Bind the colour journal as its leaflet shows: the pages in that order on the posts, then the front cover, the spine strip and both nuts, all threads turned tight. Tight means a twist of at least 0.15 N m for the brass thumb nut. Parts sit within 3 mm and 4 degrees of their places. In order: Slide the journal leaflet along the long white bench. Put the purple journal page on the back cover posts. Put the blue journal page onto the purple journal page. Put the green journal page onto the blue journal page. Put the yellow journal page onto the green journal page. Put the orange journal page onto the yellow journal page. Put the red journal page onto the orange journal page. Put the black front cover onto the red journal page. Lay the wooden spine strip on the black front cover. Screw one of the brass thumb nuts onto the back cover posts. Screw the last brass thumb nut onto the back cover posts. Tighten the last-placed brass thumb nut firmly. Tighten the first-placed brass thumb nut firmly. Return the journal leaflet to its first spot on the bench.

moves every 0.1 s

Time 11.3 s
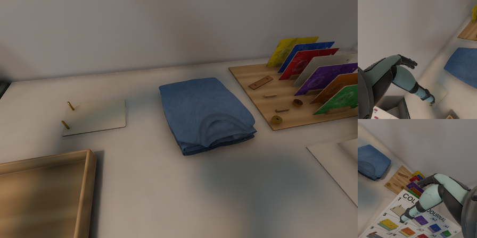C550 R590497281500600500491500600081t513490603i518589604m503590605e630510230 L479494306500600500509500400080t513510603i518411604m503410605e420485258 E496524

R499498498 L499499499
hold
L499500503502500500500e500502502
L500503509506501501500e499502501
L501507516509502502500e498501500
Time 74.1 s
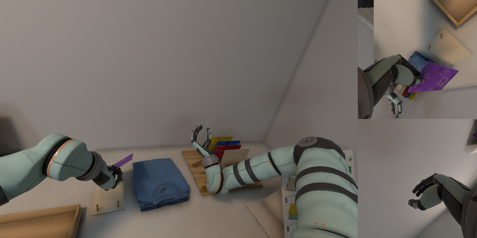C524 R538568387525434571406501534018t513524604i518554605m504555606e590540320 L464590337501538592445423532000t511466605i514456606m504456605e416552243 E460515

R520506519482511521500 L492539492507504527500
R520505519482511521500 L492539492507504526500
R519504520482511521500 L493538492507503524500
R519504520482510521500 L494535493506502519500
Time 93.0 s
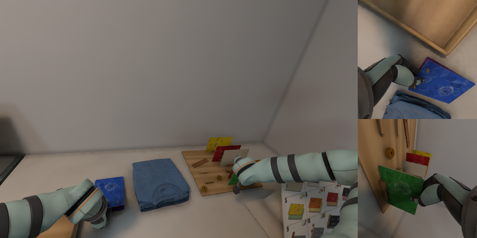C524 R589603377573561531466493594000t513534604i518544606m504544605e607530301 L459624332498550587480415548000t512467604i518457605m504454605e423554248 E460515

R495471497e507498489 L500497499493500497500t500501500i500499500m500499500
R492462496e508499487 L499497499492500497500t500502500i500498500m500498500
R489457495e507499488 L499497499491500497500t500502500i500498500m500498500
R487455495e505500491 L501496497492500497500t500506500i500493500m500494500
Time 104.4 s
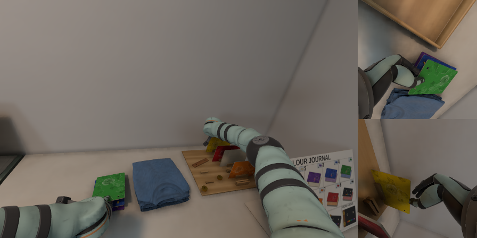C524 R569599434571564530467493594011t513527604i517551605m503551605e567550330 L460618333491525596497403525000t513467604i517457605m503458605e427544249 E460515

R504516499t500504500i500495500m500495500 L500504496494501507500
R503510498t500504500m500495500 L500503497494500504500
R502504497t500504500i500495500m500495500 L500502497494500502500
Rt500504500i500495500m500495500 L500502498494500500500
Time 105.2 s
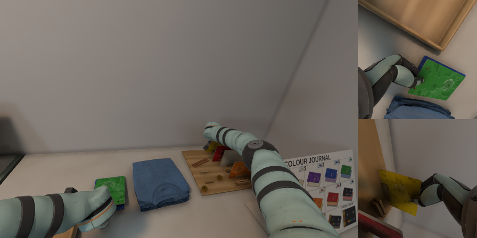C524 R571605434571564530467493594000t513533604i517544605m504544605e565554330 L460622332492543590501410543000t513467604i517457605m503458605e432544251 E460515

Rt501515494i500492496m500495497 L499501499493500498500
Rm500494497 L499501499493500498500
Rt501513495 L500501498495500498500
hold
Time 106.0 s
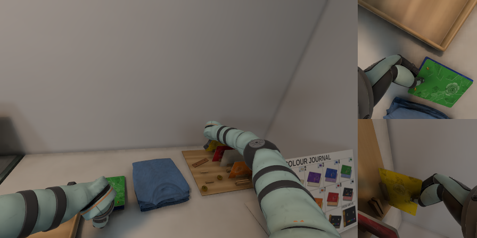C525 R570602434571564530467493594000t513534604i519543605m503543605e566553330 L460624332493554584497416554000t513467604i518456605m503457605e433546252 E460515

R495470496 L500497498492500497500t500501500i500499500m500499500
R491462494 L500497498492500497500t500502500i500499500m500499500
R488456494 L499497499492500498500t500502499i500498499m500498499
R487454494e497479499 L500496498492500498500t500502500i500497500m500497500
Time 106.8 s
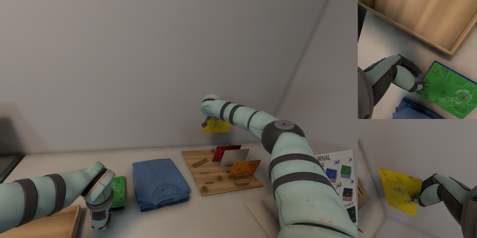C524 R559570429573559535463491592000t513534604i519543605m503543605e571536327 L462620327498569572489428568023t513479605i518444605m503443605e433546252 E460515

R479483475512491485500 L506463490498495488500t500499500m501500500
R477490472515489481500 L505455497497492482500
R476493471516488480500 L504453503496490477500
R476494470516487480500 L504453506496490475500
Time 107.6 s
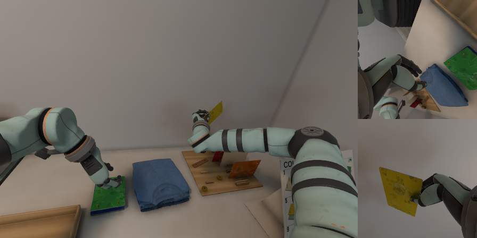C524 R540560406566489575425485564000t513534604i518544605m503543605e585535322 L467581330524569568431463562022t513478604i518443605m504443605e422539246 E460515

R478494472517488479500e499503501 L504454505497488473500
R478494472517487479500 L504453505497488473500
R478493472517487479500 L503453505496489474500
R479493472517487479500 L504454505496489474500
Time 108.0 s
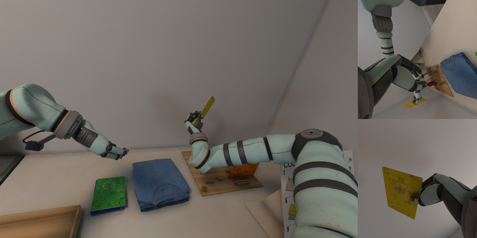C524 R529557394542452577411496546000t514534604i517544605m503543605e587536321 L469561333538561570413497550022t513478604i518443605m504443605e420540245 E460515

R480493473517487479500 L505454506497488474500
R480494474517487479500 L505454505496488473500
R479493474516487479500 L504454504496489473500
R479492474516487479500 L504454504497489474500
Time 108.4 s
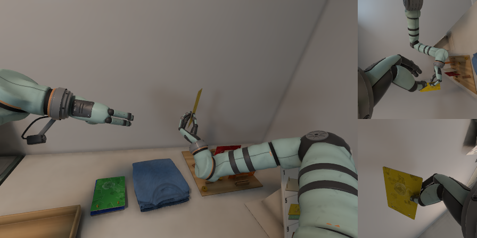C524 R521553384514429569406511531000t514534604i517544605m503543605e589536319 L471544335546550573411529536022t513478604i518443605m504443605e418543244 E460515

R480492474517487479500 L505455505497488474500
R480492474517487479500 L505457504496489475500
R480491475517487479500 L504464503497491479500
R479491475517487479500 L503474502499493485500
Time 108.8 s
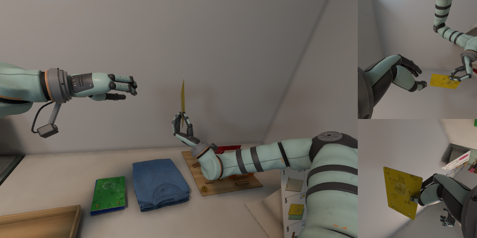C524 R511549372479415548408533519000t514534604i517545605m503543605e593534316 L473526338549538578423560520022t513478604i518443605m504443605e417545243 E460515

R479491475517487479500 L502486500500496491500
R479490475517487479500
R479490475516487479500 L500498498
R480490477516487479500 L500498498500500500500
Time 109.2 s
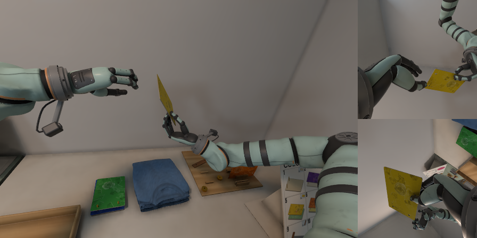C524 R499545359444419515419558513000t514534604i517545605m503543605e597532312 L474523339550534580427566517022t513478604i518443605m504443605e416546243 E460515

R484491482513490483500
R489494487509493488500t500512494i500490495m500496498
R494496492505496493500
R498498497502499497500
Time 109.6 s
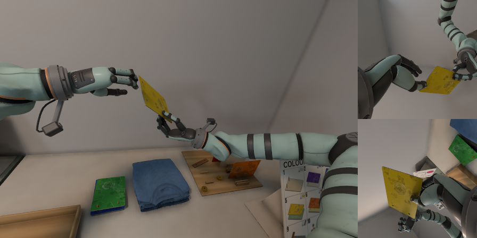C524 R495543354432427500428568514000t513534604i518544605m503543605e598531311 L474523339549534580427566517022t513478604i518443605m504443605e417546243 E460515

hold
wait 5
R500498499
hold
hold
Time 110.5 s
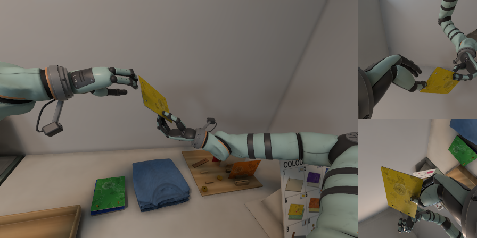C524 R495544354432427500428568514000t513534603i518543604m503543605e598530311 L474523339549534580427566517022t513478604i518443605m504443605e417546243 E460515

L505499503498498501500t500497500i500503500m500503500
L510500509496497502500t500495500i500505500m500505500
L513501512495497502500i500506500m500505500
L514503514496497501500t500496500i500506500m500505500
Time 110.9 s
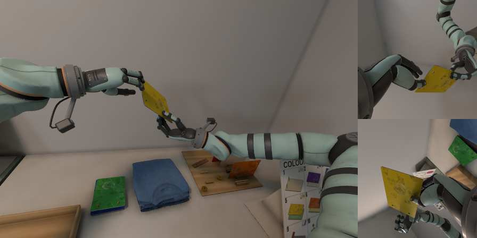C524 R495544354432427500428568514000t513534603i518543604m503543605e598530311 L478524344546540579425565511013t513474604i518448606m504448605e421543246 E460515

L511504513t500496500i500506500m500505500
L507504510t500496500i500506500m500505500
L503502506t500496500i500506500m500505500
R499498498 L502500501t500496500i500506500m500505500
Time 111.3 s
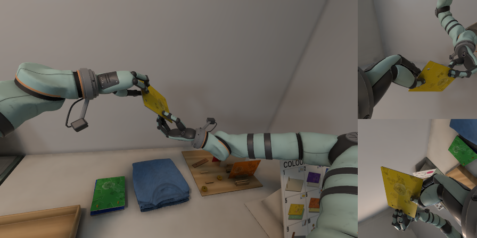C524 R495544354432427500428568514000t513534603i518543604m503543605e598530311 L480526349545541580425565510003t513470604i518455606m504454606e427542249 E460515

Lt500496500m500505500
L500498497499500500500t500496500
L500498498t500497499i500504499m500501499
Lt501490496i499506498m500502498
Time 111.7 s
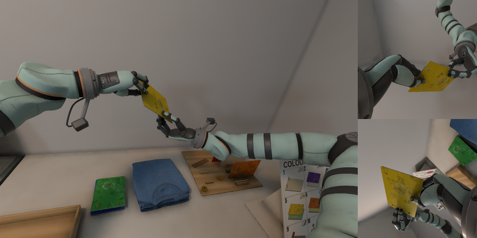C524 R495544354432427500428568514000t513534603i518543604m503543605e598530311 L481526349545541579425565509000t513469605i518458606m504456606e428542249 E460515

Lt502485494i499510496m500503497
Lt502485494m500504498
Lt501485494i499511495m500505498
hold
L500498497
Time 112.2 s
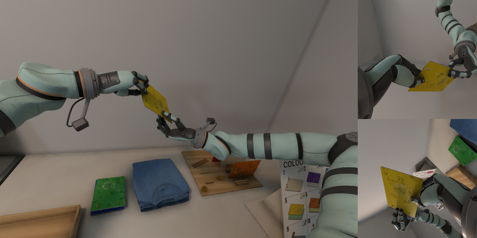C524 R495544354432427500428568514000t513534603i518543604m503543605e598530311 L481526349545541579425565509000t513467604i518458605m503457605e428542249 E460515

L500498496
hold
hold
hold
Rt500507498i499496499m501497499
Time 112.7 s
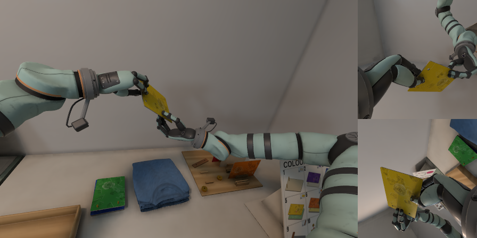C524 R495544354432427500428568514000t513534603i518543604m503543605e598530311 L481526348545541579425565509000t513467604i518458605m503457605e427542249 E460515

R500497498t501500500i500499500m500499500 L500497498
R501497498t500499500i500501500m500501500 L500496497
R503499498t500498500i500501500m500502500 L500496497501500501500
R509506498i500502499m500503499 L498499496502501503500
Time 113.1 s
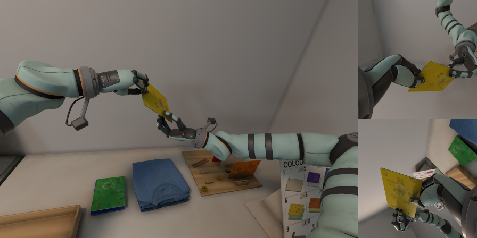C524 R496543354432427500428568514001t513531604i518545605m503544605e598530310 L481525348545541579424565509000t513467604i518458605m503457605e427541249 E460515

R516514498t500498500i500503500m500503500 L495504494502503506500
R523521499498501502500t500493500i500508500m500509500 L491513490505506512500
R527523500496503506500t500494500 L487521486508509518500
R527519502492507511500i500506500m500507500 L484526484510511522500
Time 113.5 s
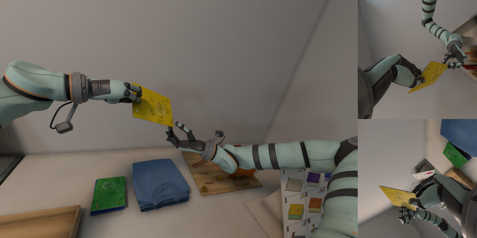C524 R506553355436423507424564513014t513526604i518553605m503553605e600531309 L476533344544543579414546523000t514468604i518458606m503459604e425541248 E460515

R526515505488511516500i500504500 L482529483510511524500m500502499
R526513506485513519500i500502500 L481532482511511525500
R526512507485514521500m501500500 L481534481511510526500t502485494m501505497
R526511507484514521500t499499500 L480536480511509526500
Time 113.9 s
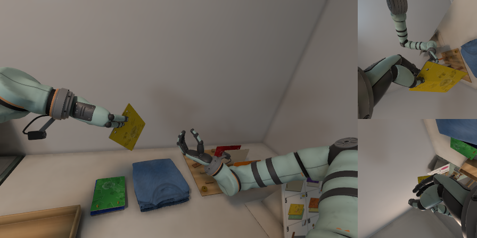C524 R517559359460414532413547516017t513525604i518555605m503555605e599533311 L469546338540546579409511539000t513467604i518458605m503456605e418541244 E460515

R525511507484514521500t499499501i500499500 L479538480511508526500
R525510507484513522500 L479542480511507526500
R525510507484513522500 L480545481510505527500
R525509507484514521500 L482546484510502527500
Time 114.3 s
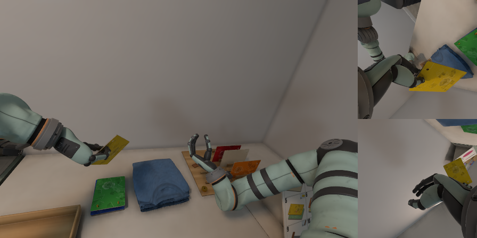C524 R532565365499420560406521527018t512524605i518554605m504554605e597536314 L459568330527546585419463546000t513467604i518458605m504457605e409542236 E460515

R525508508484514521500 L485547487510501527500
R525509508484514522500 L490548491509500528500
R525509509484514522500 L495547496509499528500
R525508510484514522500 L501544501509500528500
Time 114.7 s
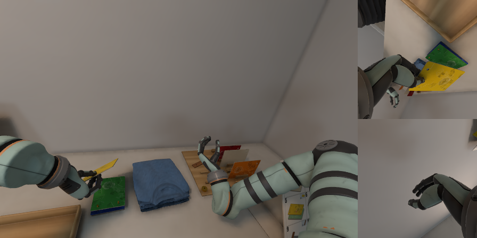C524 R544570370535442574410501544018t512524605i518554605m504554605e596538315 L454589328509541591442428538000t513467604i518458605m504457605e406540233 E460515

R525507509484514522500 L505542504509500528500
R526507509484514522500 L508540507509500528500
R526507510484513522500 L510538509509500527500
R525506511484513522500 L510536509508500524500
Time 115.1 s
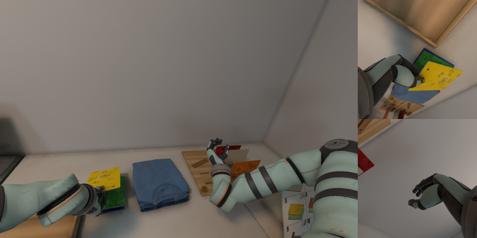C524 R557576375564477574423488563018t512524605i518554605m504554605e598536313 L457607332496529596477407528000t513467604i518458605m504457605e417538243 E460515

R525506510484514522500 L509533508507500520500
R526507510483514521500 L506525505504500512500
R527506511484513521500 L503516501502499505500
R527505511484513521500 L501508499501499502500
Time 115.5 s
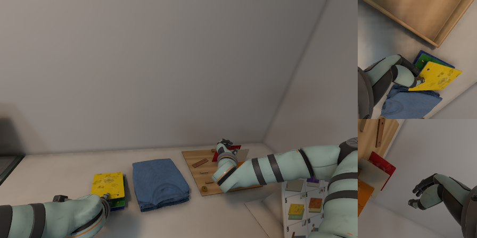C524 R567580379578511562440485578018t512524605i518554605m504554605e601532308 L459617334492524597492403523000t513467604i518458605m504457605e425544249 E460515

R528506511484514521500
R528508511485513520500
R526510510486512519500
R522515508489509514500
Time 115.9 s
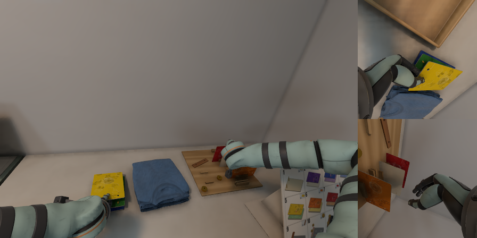C524 R581587385578550536463491592018t512524605i518554605m504554605e604529304 L459617334492523597493403523000t513467604i518458605m504457605e426545249 E460515

R517520505494505509500
R511520502497502504500
R506516501 Lt503484494m500504498
R502509499
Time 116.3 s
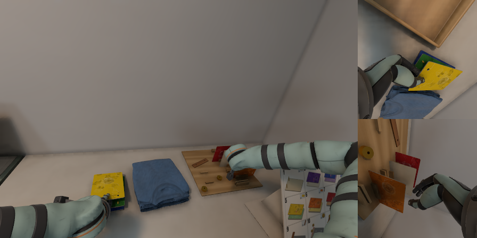C524 R585596386577556531466494594018t512524605i518554605m504554605e603530306 L459617334492523597493403523000t513467604i518458605m504457605e426545249 E460515

hold
R500498498
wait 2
R500498499
hold
R500498499 L500499500
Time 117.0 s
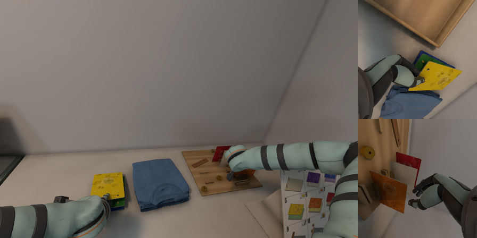C524 R585597386577556532466493594018t512524605i518554605m504554605e603530306 L459617334492523597493403523000t513467604i518458605m504457605e426545249 E460515

hold
hold
R500497499 L500498498
hold
R500502499t500506500i500496500m500496500 L500499497500501499500
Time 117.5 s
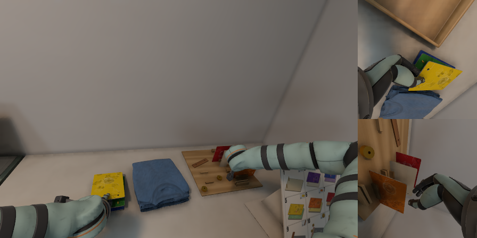C524 R585596386577556532466493594018t512524605i518554605m504554605e603530306 L459618335492523597493403523000t513467604i518458605m504457605e426545249 E460515

R502509500 L500501496500501498500
R503514500t500506500m500495500 L501503495499502497500
R504516500t500506500i500496500m500495500 L501504495499502496500
R504513500t500506499i500496500m500495500 L500504495498502496500
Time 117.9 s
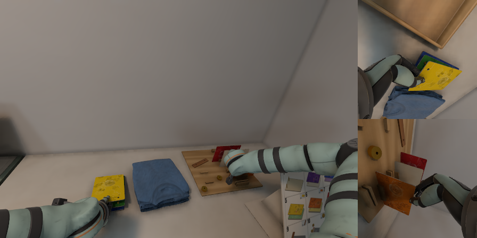C524 R586602387577556532466493594008t512530605i518551605m504550605e601532308 L460619334495525597490403524000t513467604i518458605m504457605e424547248 E460515

R502507499t500506500i500496500m500495500 L500504496496501496500
R501502499t500505500i500496500m500495500 L500504497495501497500
Rt500499500i500496500m499500500 L500503498494501498500
Ri500495500 L499504499494500498500
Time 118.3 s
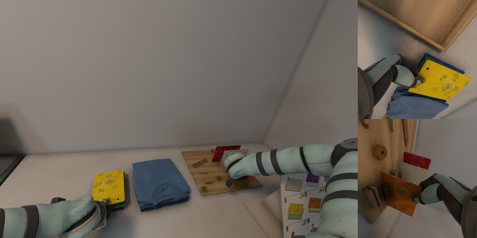C524 R587605388577556532466493594000t512534605i518546605m504546606e600533310 L460621333498531595485406531000t513468604i518459605m504458605e423547248 E460515

Rt501507498i499498499m500498499 L499505499494499498500
Rt501514496i499496498m500495498 L499505500493500498500t503483493i498509496m500501499
Rt502519493i499493496m501494497 L499506501492500498500
Ri499491496 L499504500493500498500e506503503
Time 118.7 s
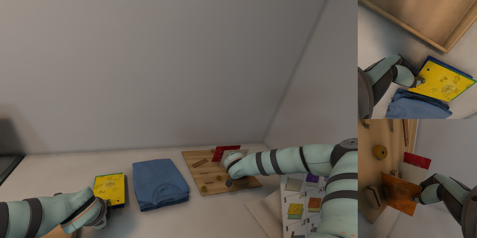C524 R587605388577556532466493594000t512535605i518546605m503546606e600533310 L459622333499539592482409538000t513468605i517459605m504458605e424547249 E460515

Rm501493497 L500504500494500498500t504482493i500507497e506504503
Rt502515494 L500504500495500498500
Li500505498
hold
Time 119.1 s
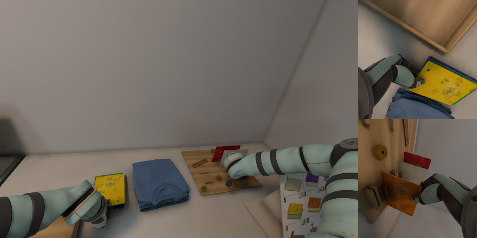C524 R587605388577556532466493594000t512536604i517546605m504546606e600533310 L459623333501546589479413545000t512470605i518461604m504459604e425548250 E460515

hold
Lt502483494i499508497m500503499
hold
hold
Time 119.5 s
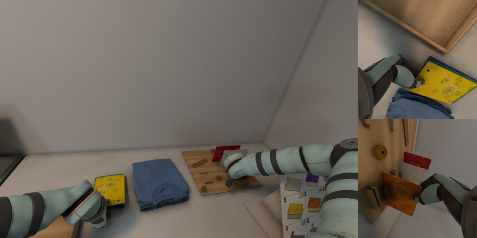C524 R587605388577556532466493594000t512536604i517546605m504546606e600533310 L459623333501546589479413545000t512471605i517462604m504460604e425548250 E460515

R499499500
hold
Lt503481493i500506497m500500499
hold
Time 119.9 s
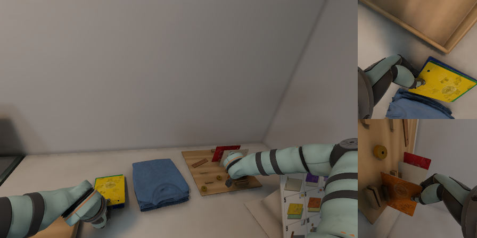C524 R587605388577556532466493594000t512536604i517546605m504546606e600533310 L459623333501546589479413545000t512472605i516462604m504460604e425548250 E460515

hold
hold
hold
hold
hold
